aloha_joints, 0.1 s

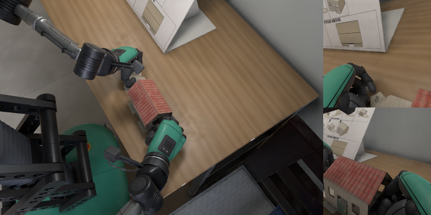R joints 4 40 -31 104 89 -30 -25, 403 -53 12, -4 64 -76, 82 46 34, 0, tips 21 44 81, 19 41 121, 6 43 74, -10 40 66, -22 39 60. L joints 17 27 -54 115 -10 -105 112, 385 113 -4, 14 -13 -98, -54 -84 3, 18, tips 17 -23 106, 17 -69 108, 6 -43 75, -10 -40 66, -21 -39 60. Torso joints 298. Base. Camera 362 -306 659, 9 41 -91, 96 -28 -3
[0.303, 0.468, -0.942, 2.007, -0.183, -1.826, 1.953, 0.19, 0.017, -0.023, 0.106, 0.017, -0.069, 0.108, 0.006, -0.043, 0.075, -0.010, -0.040, 0.066, -0.021, -0.039, 0.060, 0.078, 0.701, -0.547, 1.814, 1.546, -0.526, -0.442, 0.00, 0.021, 0.044, 0.081, 0.019, 0.041, 0.121, 0.006, 0.043, 0.074, -0.010, 0.040, 0.066, -0.022, 0.039, 0.060, 0.298, 0.000, 0.000, 0.000]

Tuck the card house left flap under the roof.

[0.302, 0.463, -0.949, 1.980, -0.186, -1.813, 1.957, 0.13, 0.017, -0.027, 0.107, 0.017, -0.064, 0.108, 0.006, -0.044, 0.074, -0.010, -0.040, 0.065, -0.021, -0.039, 0.060, 0.080, 0.695, -0.552, 1.796, 1.548, -0.531, -0.454, 0.00, 0.021, 0.044, 0.081, 0.019, 0.037, 0.120, 0.006, 0.043, 0.074, -0.010, 0.040, 0.067, -0.022, 0.039, 0.060, 0.297, 0.000, 0.000, 0.000]
